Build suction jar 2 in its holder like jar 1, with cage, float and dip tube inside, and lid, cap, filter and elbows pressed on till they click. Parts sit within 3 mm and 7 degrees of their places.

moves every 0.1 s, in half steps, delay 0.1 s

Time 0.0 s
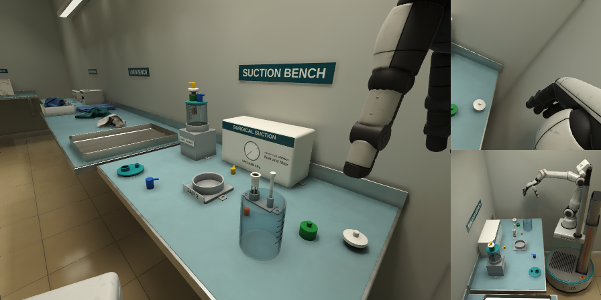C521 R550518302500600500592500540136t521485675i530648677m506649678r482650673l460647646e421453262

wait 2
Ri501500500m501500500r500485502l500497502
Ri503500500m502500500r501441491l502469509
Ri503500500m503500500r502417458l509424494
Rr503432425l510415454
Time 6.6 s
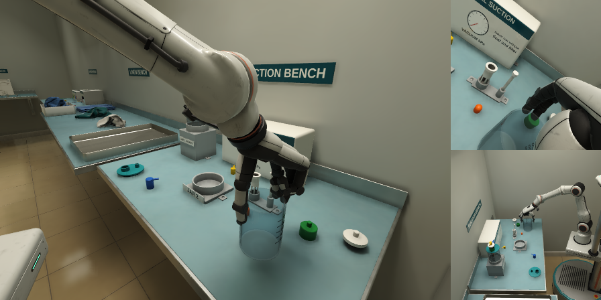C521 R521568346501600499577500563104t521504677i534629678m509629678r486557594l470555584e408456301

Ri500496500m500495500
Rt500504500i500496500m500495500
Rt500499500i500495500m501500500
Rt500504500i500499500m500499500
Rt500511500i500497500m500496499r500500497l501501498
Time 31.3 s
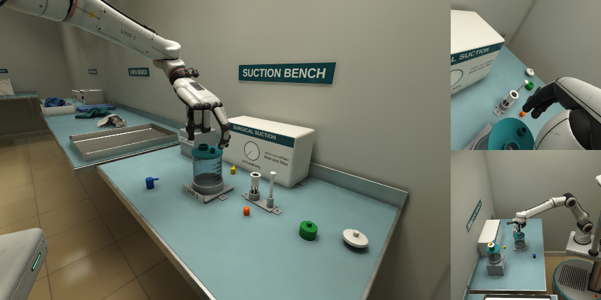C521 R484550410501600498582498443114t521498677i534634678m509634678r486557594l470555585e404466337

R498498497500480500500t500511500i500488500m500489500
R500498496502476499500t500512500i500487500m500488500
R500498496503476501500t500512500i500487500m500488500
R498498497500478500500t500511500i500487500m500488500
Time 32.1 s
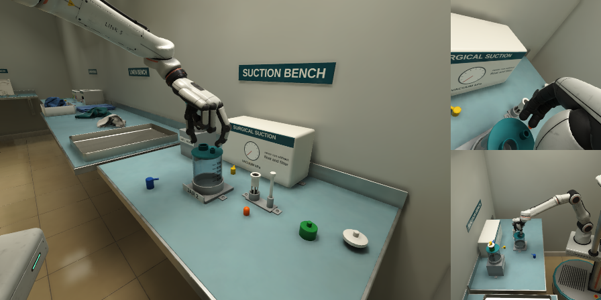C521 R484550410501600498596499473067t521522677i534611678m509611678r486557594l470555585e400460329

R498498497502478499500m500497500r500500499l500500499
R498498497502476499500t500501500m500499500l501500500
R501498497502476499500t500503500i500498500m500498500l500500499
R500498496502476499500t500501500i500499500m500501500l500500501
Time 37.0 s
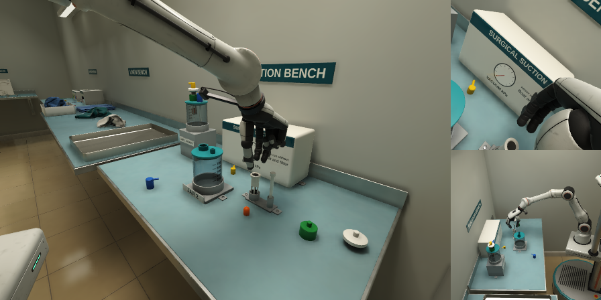C521 R523562394502600503558496581042t521535676i534598678m509598678r486557594l470555585e420464316

hold
hold
hold
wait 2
R498524497499500498500
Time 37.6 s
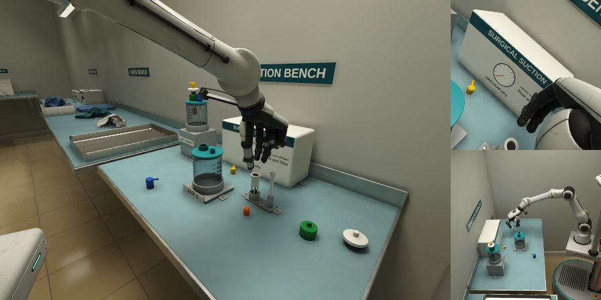C521 R523562394502600504559496581042t521535676i534598678m509598678r486557594l470555585e420464316

R497548495496500498500
R497556495
R498542497
R498524497
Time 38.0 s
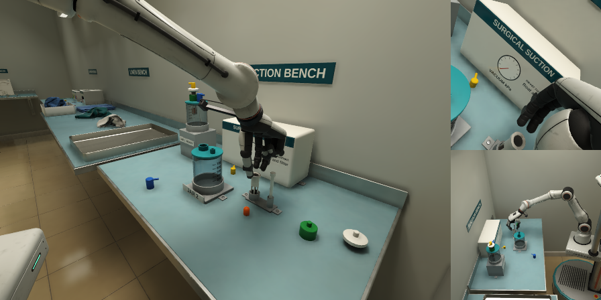C521 R523568393503600502559497581042t521535676i534598678m509598678r486557594l470555585e422465317

hold
hold
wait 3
R499496498
hold
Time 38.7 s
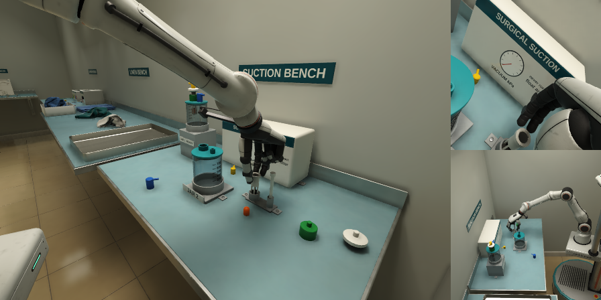C521 R523573393503600502559497581042t521535676i534598678m509598678r486557594l470555585e423466317

hold
hold
Rt500504500i500495500m500495500
hold
Rt500504500i500495500m500495500
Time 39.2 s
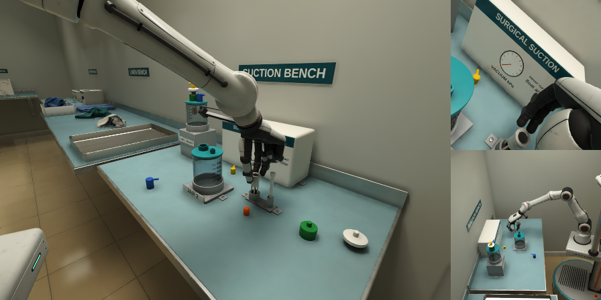C521 R523573393503600502559497581037t522537677i534595678m509596678r486557594l470555585e423466317

Rt500504500i500495500m500495500
Ri500495500m500495500
Rt500504500i500495500m500495500
Rt499500500i500495500m500495500
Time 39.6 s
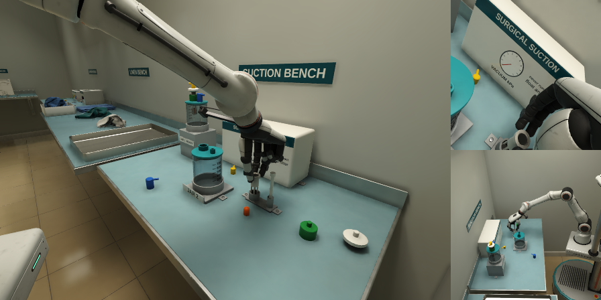C521 R523573393503600502559497581027t522541677i534589678m509589678r486557594l470555585e423466317

Rt500502499i500499499m500499499
Rt500507498i499498499m500498499r500501497l500500498
Rt501513497i499497499m500497498r500500496l500500496
R499484498t501513497i499495498m500495498r500500496l501500496
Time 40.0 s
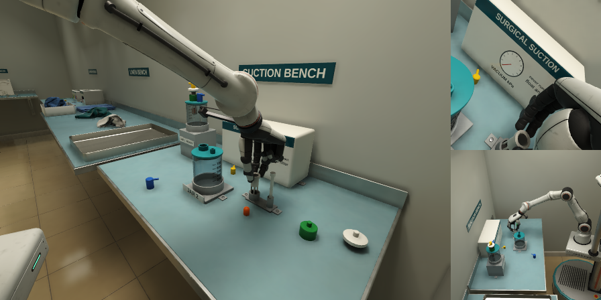C521 R523573393503600502559497581025t521542676i534588678m509588678r486557592l470555584e423466317

R499456498i499493498m500494498r500500496l501501496
R494422501r499500496l501501496
R484398505500498500500r499500496
R467388511r500501496l500501497
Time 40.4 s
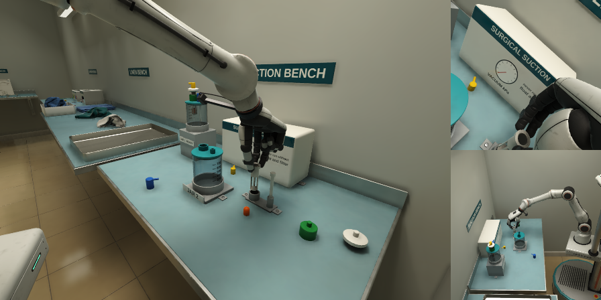C521 R522561394503600502559496581024t522543676i534588678m509588678r486557587l470556578e420464316

R449392520500498500500r500501496l500501497
R433402528500496500500
R424408533499494503500r499501497l500501497
R418416535499494503500
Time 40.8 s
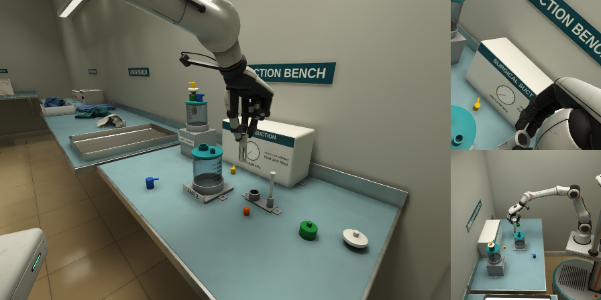C521 R511539399504600503557495582024t522543676i534588678m509588678r486558583l470558575e409458312

R411422539r500502498l500501498
R405430541499494503500
R402440543499494503500r500502499l500501499
R416462536501494502500
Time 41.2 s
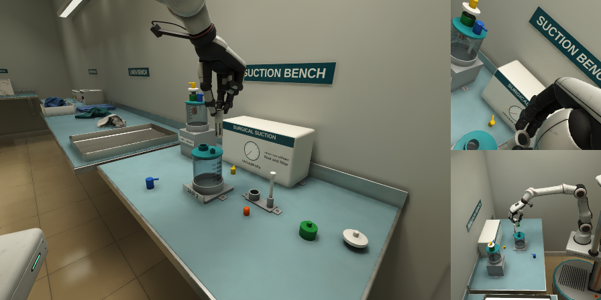C521 R492523408503600503554496584024t522543676i534588678m509588678r486559580l469559573e398454309

R439490524
R469508510
R488506503
hold
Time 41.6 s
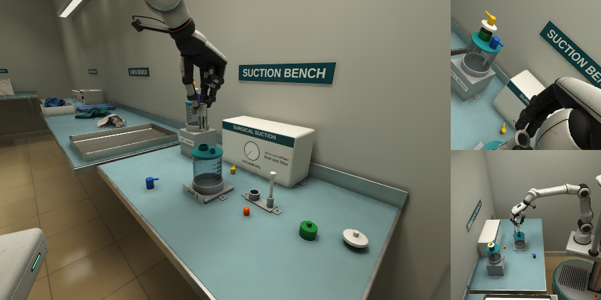C521 R481521413503600503552496585024t522543676i534588678m509588678r486560580l469559572e392453307

hold
hold
R501516497498500501500
R502530499
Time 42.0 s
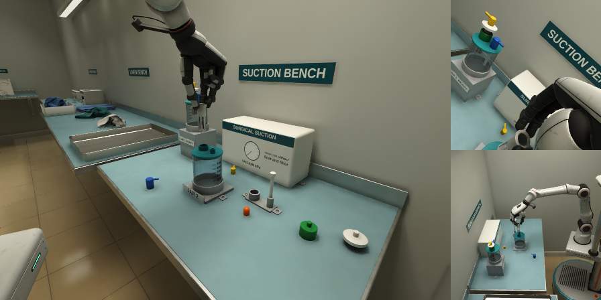C521 R481521413502600503552496585024t522543676i534588678m509588678r486560580l469559572e393453307

R500538500498500501500
R500536500498500501500
R501536497496500500500
R502532499
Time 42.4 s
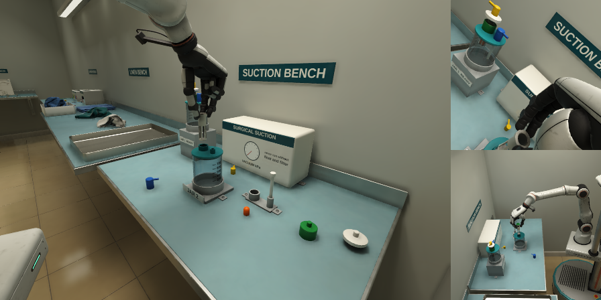C521 R481530413501600501552499585024t522543676i534588678m509588678r486560580l469559572e394453308

R499524498
R498518497
R498508497
hold
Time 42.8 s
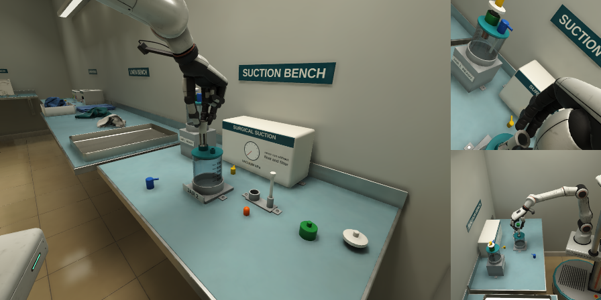C521 R481535413501600499552500585024t522543676i534588678m509588678r486560580l469559572e395454309

hold
R499516498
R501538497
R501552497
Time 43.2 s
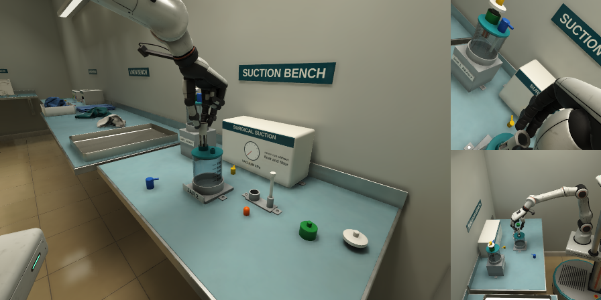C521 R481538413502600500552499585024t522543676i534588678m509588678r486560580l469559572e395454310

R501552497
R498548497
R498540497
R499530498
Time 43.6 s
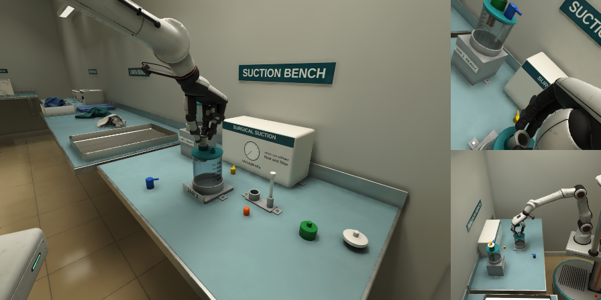C521 R481549413501600499552500585024t522543676i534588678m509588678r486560580l469559572e397455312

R499522498
hold
hold
hold
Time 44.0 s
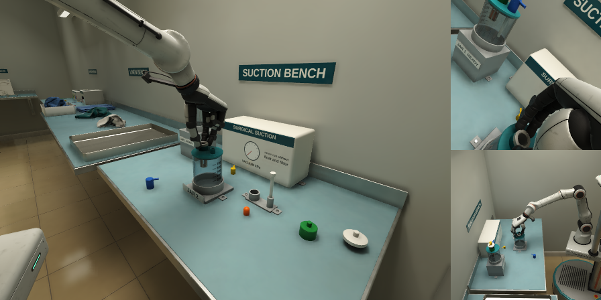C521 R481553413501600500552500585023t522543676i534588678m509588678r486560580l469559572e398455313

hold
Rt501509498i499495499m499496498r500501499
Rt500503500i500498500m500499500
Rt500499500i500501500m500501500r500499500
Rt500499500i500501500r500499500
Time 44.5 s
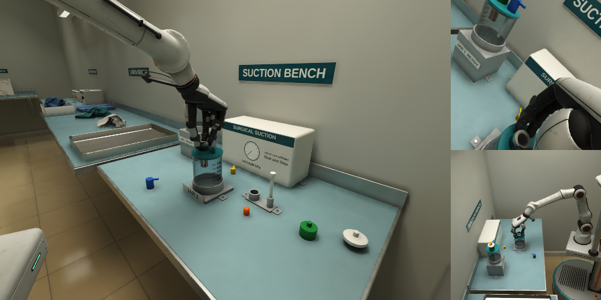C521 R481553413502600500552500585025t522542677i534588678m509588678r486561579l469560572e398455313

Rt500499500i500502500m500502500
Rt500498500i500503500m500503500
Rt500494500i500507500m500507500r500500502l500499502
Rt500494500i500508500m500508500r500499505
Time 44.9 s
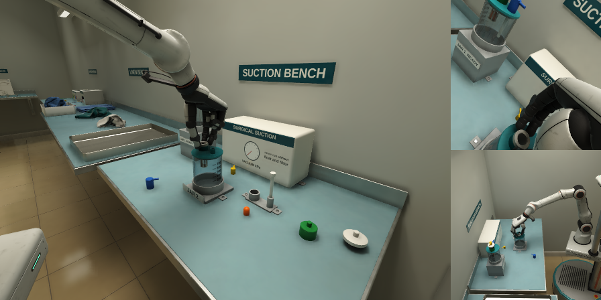C521 R481553413502600500552499585030t521540677i534591678m509591678r486560580l469559572e398455313

Rt500496500l501497507
Rr500498509l501499504
Rl501498507
Rr500499507l501499506
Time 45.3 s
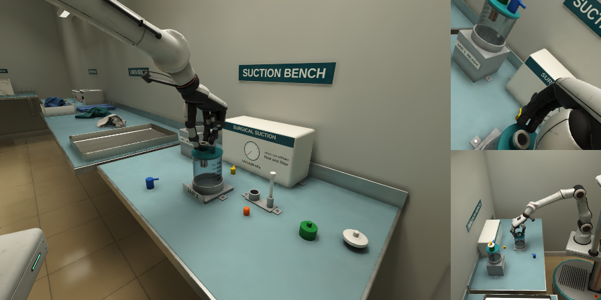C521 R481553413502600500552500585042t521535677i534598678m509598678r486558588l469557578e398455313

Rl501499505
R499484498
R499468498l500500501
R500460496
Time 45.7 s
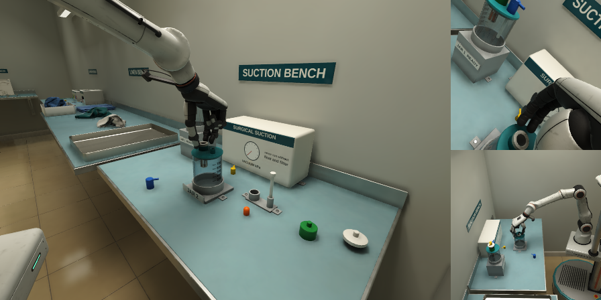C521 R481551413502600500552499585043t521534677i534598678m509598678r486557593l470556584e398455312

R498468497
R499480498
hold
hold
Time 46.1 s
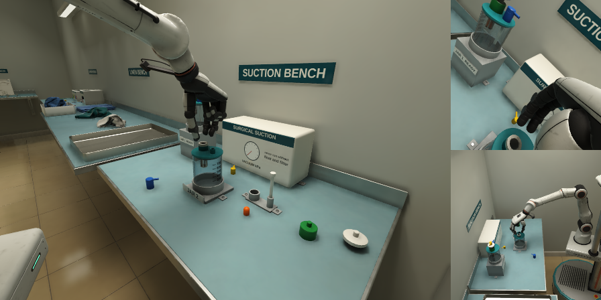C521 R481546413502600500552499585043t521534677i534598678m509598678r486557593l469556584e397454311

hold
hold
R515490479t500503500i500496500m500497500
R533484458t500505500i500494500m500495500
R555500433503500501500t500505500i500494500m500495500
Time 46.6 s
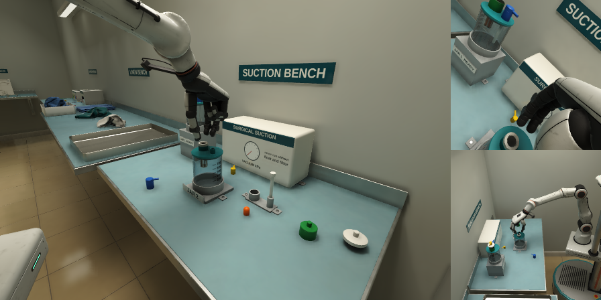C521 R483545411502600500552499585039t521536677i534596678m509597678r486557593l470556584e397454311

R568526417t500504500i500496500m500495500
R576546410503500501500t500501500m500499500
R575554413t500504499i499496499m500498499r499500499l501500499
R570564416502500499500t500502500i500499500m500499500r499500501l501500500
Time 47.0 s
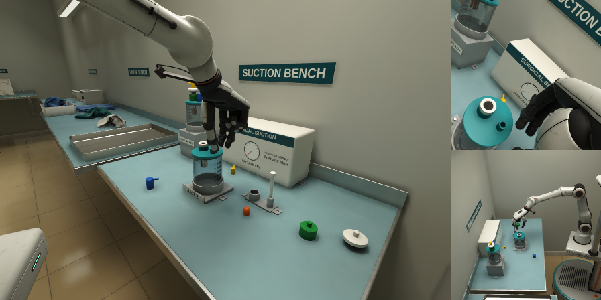C521 R498551394501600502552498585030t522540677i534591678m509592678r486557593l470556584e401455308

R566574421t500502500i500498500m500498500r499500500
R558582431501500497500t500506499i500497499m500496499r500500497l500500498
R550588440t499500500i500501500m500499500r500500501l500500501
R532578461t500499500m500501500l500500501
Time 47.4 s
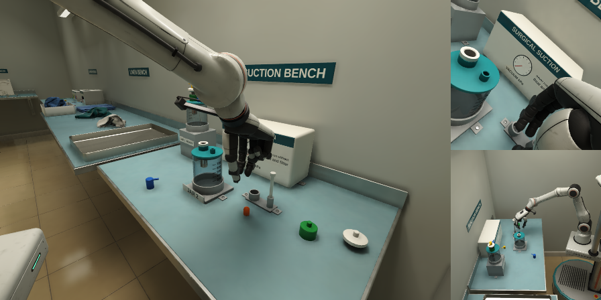C521 R510565380501600503552497586024t522544676i534588678m509589677r485557592l470556584e411458308

R514558482t500497501m500502501r500500502
R501528494
hold
hold
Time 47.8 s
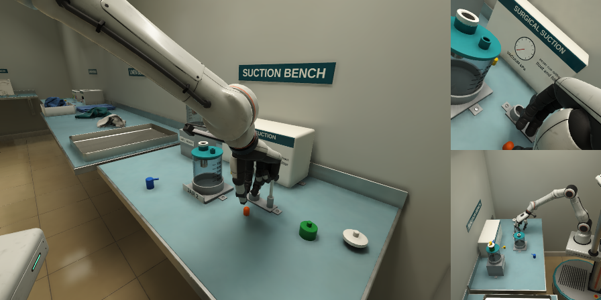C521 R515579374501600503552497586027t521542677i534590678m509591678r486557594l469556585e419462309

hold
R499518498
R499536498502500499500
R497546499
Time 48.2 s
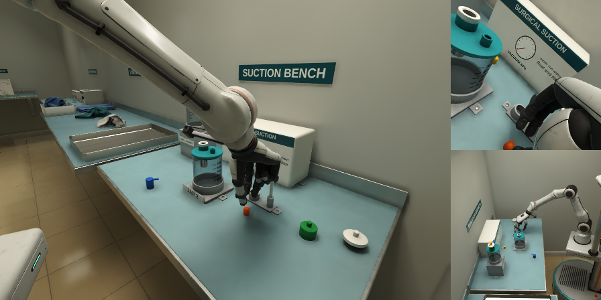C521 R515581374502600503552497586027t521542677i534590678m509591678r486557594l469556585e419462310

R497542499
R498536497
R498528497
R499516498
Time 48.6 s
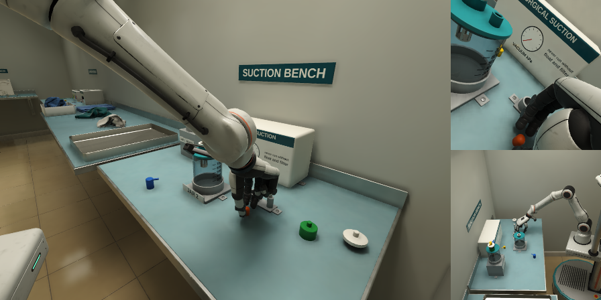C521 R515590374502600503552496586027t521542677i534590678m509591678r486557594l469556585e423464311

hold
hold
hold
Rt500506500i500495500m500495500
hold
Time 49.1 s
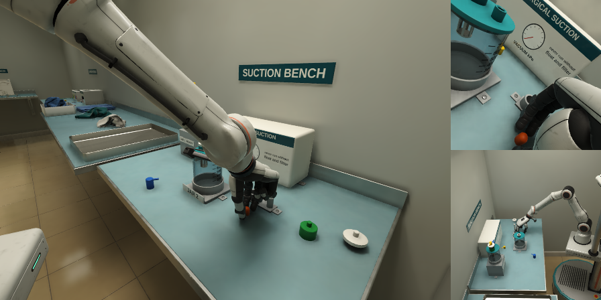C521 R515592374502600503552496585026t521543677i534590678m509590678r486557594l469556585e424465312

Rt500506500i500494500m500494500
Rt500505500i500494500m500494500
Rt500505500i500494500m500494500
Rt500505500i500494500m500494500
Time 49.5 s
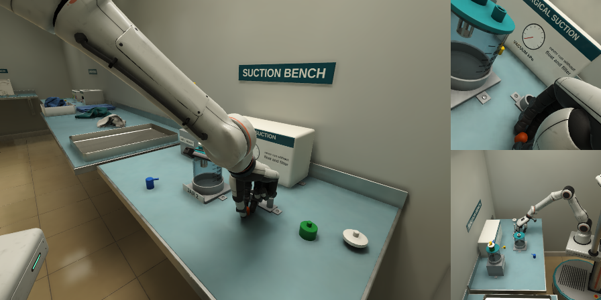C521 R515592374502600503552496586011t522550677i534582678m509583678r486557594l469556585e424465312

Rt500503499i499498499m500499499
Rt500506498i499498499m500498498r500501496l501500497
R497484499r500500496
R497456499r500500496l501501496
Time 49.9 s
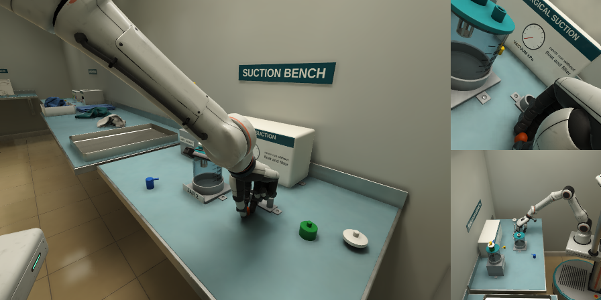C521 R515591374502600503552496586009t521551677i534581678m509582678r486558592l470556583e424465312

R493422507r500500496l501501496
R482396516500502500500
R470386528500504500500r500501496l500501497
R458390543498506501500
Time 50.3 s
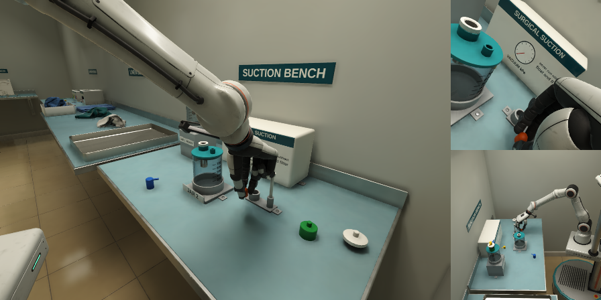C521 R513574377503600504553495585009t521551677i534582679m509582678r486557587l470557578e416460309

R450400555498506501500
R440408566501508502500r500502498l500500499
R431420571501510502500
R426432577501510502500
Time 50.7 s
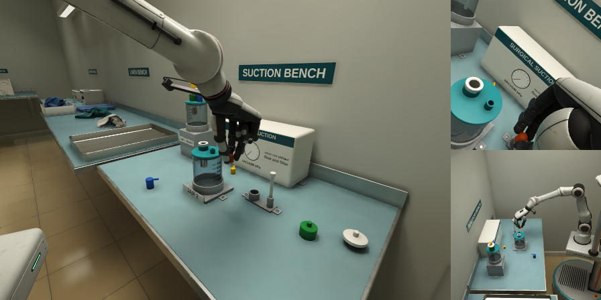C521 R501553389503600504558496582009t521551677i534582679m509582678r486559584l469558576e403455307

R423448584501510502500
R423462584501510502500
R434482572501510502500
R453508549
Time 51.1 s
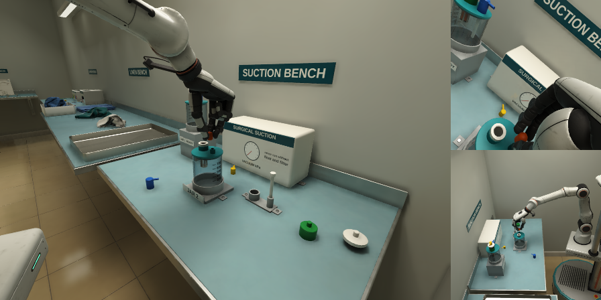C521 R485543407503600503564496577009t521551677i534582679m509582678r486560584l469557576e394453307

R474518526502502503500
hold
hold
R500498496500502500500
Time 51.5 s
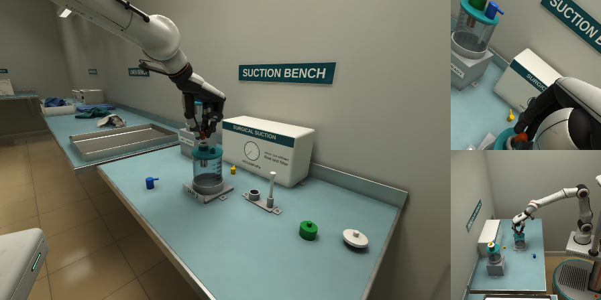C521 R480545413502600503565496576009t521551677i534582679m509582678r486560584l469557576e394453309

hold
hold
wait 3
R501500497
hold
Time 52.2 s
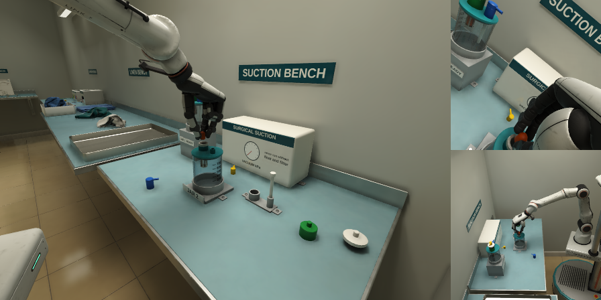C521 R480545413502600503566496575009t521551677i534582679m509582678r486560584l469557576e394453309

hold
hold
R498506497502500499500
R500514496
R500514496501500497500
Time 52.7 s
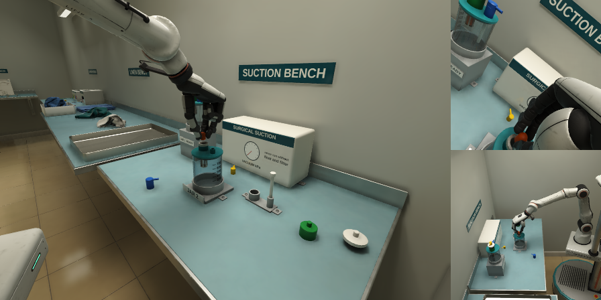C521 R481546413502600504566496575009t521551677i534582679m509582678r486560584l469557576e394453309

R501510497
R499504498
hold
hold
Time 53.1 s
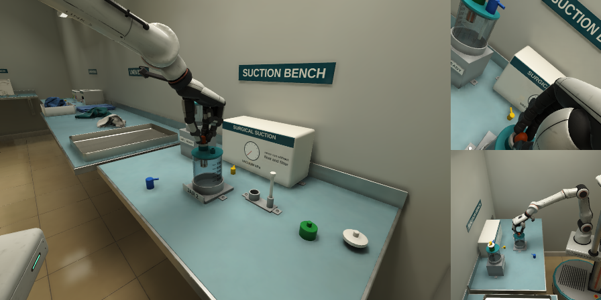C521 R481549412503600504566495575009t521551677i534582679m509582678r486560584l469557576e394454309

Rt501504499m500498499
Rt500501500i500499500m500499500
Rt500499500i500501500m500501500
Rt500499500i500501500
Rt500498500i500502500m500502500
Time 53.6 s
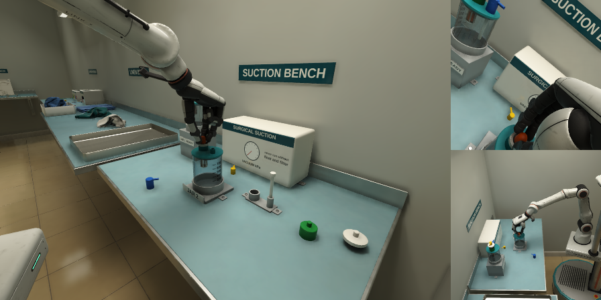C521 R481549412503600504566495575011t521550677i534582679m509582678r486560584l469557576e394454309

Rt500498500i500503500m500503500
Rt500495500i500506500m500506500r500499502l500500501
Rt500494500i500507500m500507500r500499503l500499502
Rr499501505l500500504
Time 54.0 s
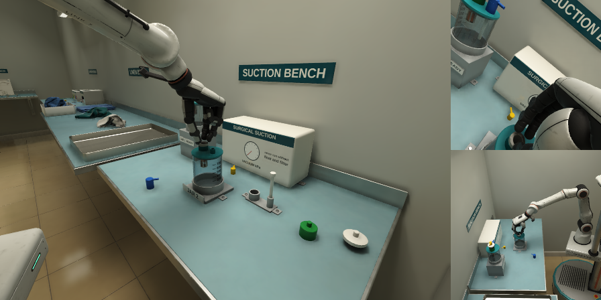C521 R481549412503600504566495575017t521547677i534586679m509586678r486559584l469557576e394454309

Rm500502500r499501505l500501504
Ri500500499r500500503l500500504
Rr500500502
R501496497r500499502
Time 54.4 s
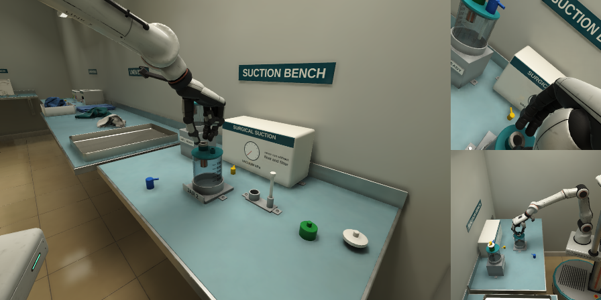C521 R481549412503600504566495575027t521543677i534591678m509591678r485560590l469558581e394454309

R512482490l501499501
R529468479r500499502
R561474462l501499501
R587492447r500499502l501499501
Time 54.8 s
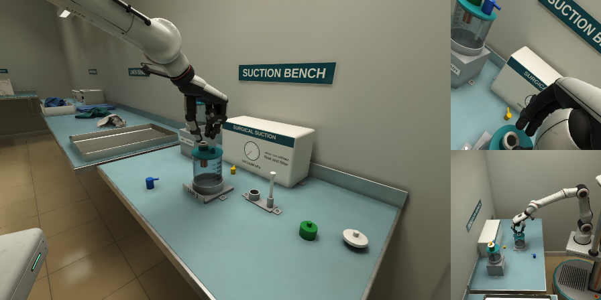C521 R484546411503600504566495575027t521542677i534590678m509591678r486559592l469556583e394454309

R599510440502500499500
R601516439r500499501
R601520439
R599520440
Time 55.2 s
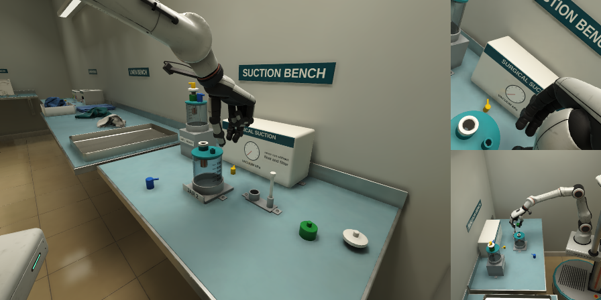C521 R504547399503600504566495575027t521542677i534590678m509591678r486557594l470555584e403456310

R599524440501500497500
R596524442502500496500
R576520452
R556514465
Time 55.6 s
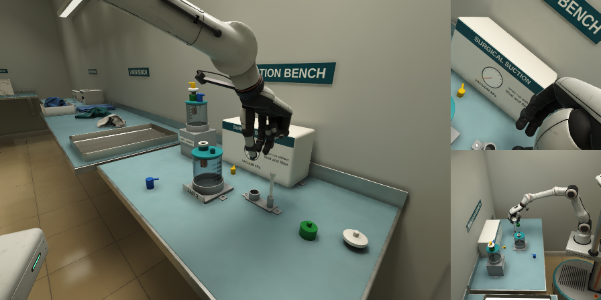C521 R526552387503600505565494576027t521542677i534590678m509591678r486557594l470555584e416461312

R529506482
hold
hold
hold
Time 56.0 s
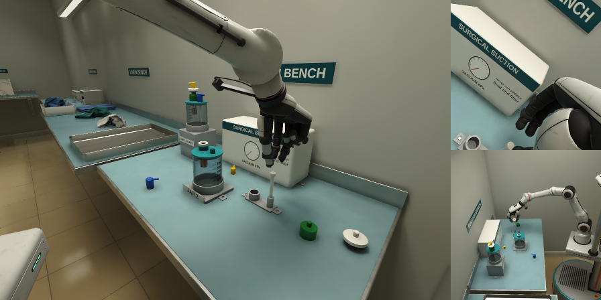C521 R534554382504600506565493575027t521542677i534590678m509591678r486557594l470555584e422463312

hold
R499498498
R499506498
R498522497
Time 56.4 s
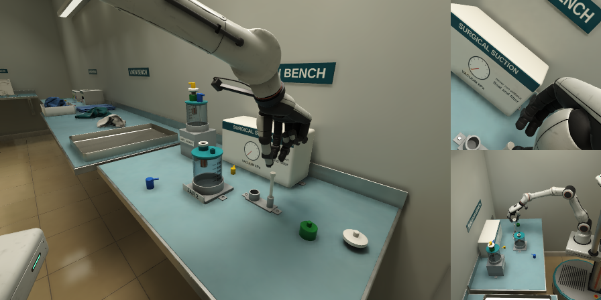C521 R534554382505600505565493575027t521542677i534590678m509591678r486557594l470555584e421463312

R498536497
R498540497499500498500
R498538497
R497528499
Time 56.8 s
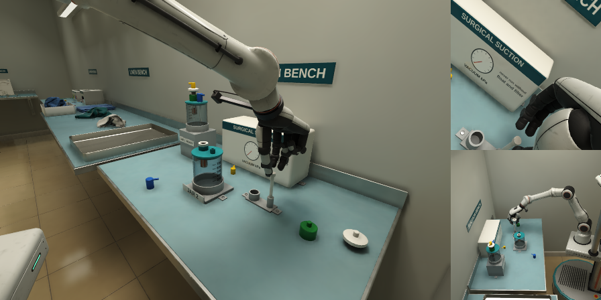C521 R534562382505600505565493575027t521542677i534590678m509591678r486557594l470555584e423464312

R497518499
hold
R499500498
hold
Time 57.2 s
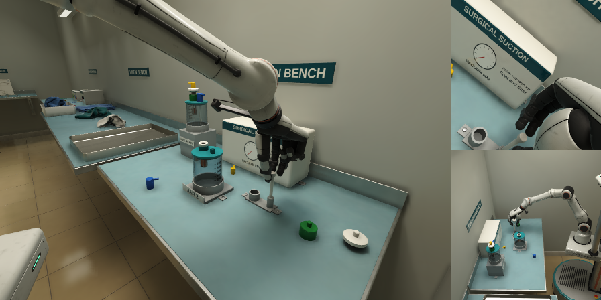C521 R534566382505600505565493575027t521542677i534590678m509591678r486557594l470555584e424465313

hold
hold
hold
R497498499
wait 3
Rt500507499i500496500m500494499
hold
Ri500496500m500495500
Rt500504500i500496500m500496500
Ri500496500m500496500
